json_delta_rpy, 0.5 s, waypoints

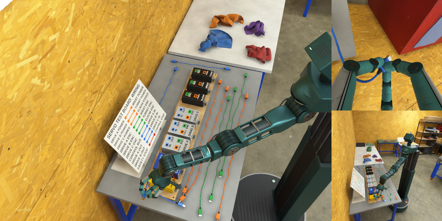R 733 280 251, 58 34 -74, 41 66 63, 6, tips 0 -15 151, 2 1 144, -15 9 150. Base. Camera 558 840 1556, 7 -62 -78, -100 -5 -5

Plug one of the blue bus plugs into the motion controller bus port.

{"arm": {"position": {"x": 34.3, "y": -24.5, "z": 39.9}, "rotation": {"roll": -25.3, "pitch": -6.1, "yaw": 25.1}, "thumb": {"thumb_x": -1.0, "thumb_y": 23.0, "thumb_z": -15.0}, "index": {"index_x": -8.0, "index_y": -4.0, "index_z": -6.0}, "middle": {"middle_x": 27.0, "middle_y": -22.0, "middle_z": -23.0}}, "base": {"forward": 0.1, "left": 0.0, "turn_left": 0.0}}
